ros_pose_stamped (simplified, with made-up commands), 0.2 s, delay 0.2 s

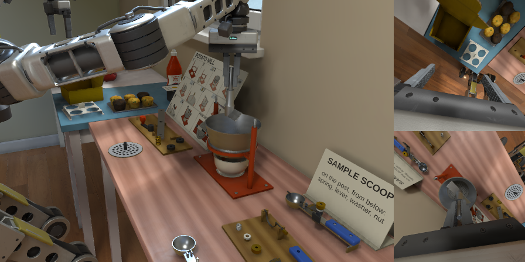R 501 -403 267, 0 -1 -100, -73 69 0, 10. L 380 420 299, 0 0 -100, 16 -99 0, 110. Base. Camera -93 -1003 494, 58 71 -39, 78 -63 1
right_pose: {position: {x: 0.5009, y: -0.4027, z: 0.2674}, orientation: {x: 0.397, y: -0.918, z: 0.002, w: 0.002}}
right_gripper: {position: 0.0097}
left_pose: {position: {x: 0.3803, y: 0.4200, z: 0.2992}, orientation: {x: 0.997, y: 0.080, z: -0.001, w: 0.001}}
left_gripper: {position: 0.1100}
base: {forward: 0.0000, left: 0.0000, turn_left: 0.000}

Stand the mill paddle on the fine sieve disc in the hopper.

right_pose: {position: {x: 0.5111, y: -0.3914, z: 0.2261}, orientation: {x: 0.396, y: -0.918, z: 0.002, w: 0.001}}
right_gripper: {position: 0.0000}
left_pose: {position: {x: 0.3802, y: 0.4196, z: 0.2995}, orientation: {x: 0.997, y: 0.080, z: -0.001, w: 0.002}}
base: {forward: -0.0001, left: 0.0000, turn_left: 0.000}
